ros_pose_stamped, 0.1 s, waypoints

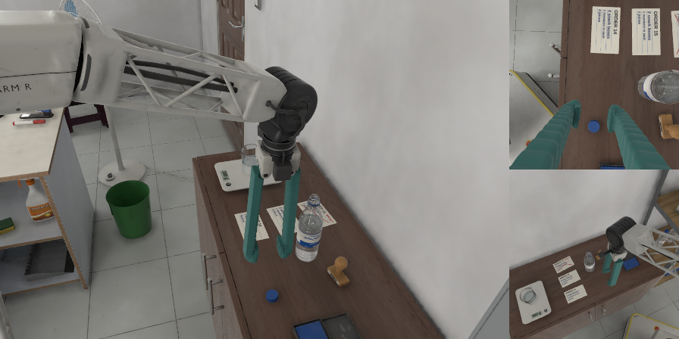R 592 -240 132, 4 4 -100, 65 -76 -1, 52. Camera 23 -495 829, 71 37 -59, 48 -88 2
pose: {position: {x: 0.5923, y: -0.2399, z: 0.1321}, orientation: {x: -0.937, y: -0.347, z: -0.024, w: 0.014}}
gripper: {position: 0.0521}

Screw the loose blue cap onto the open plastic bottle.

pose: {position: {x: 0.5783, y: -0.2558, z: 0.1182}, orientation: {x: -0.921, y: -0.389, z: -0.003, w: 0.006}}
gripper: {position: 0.0520}
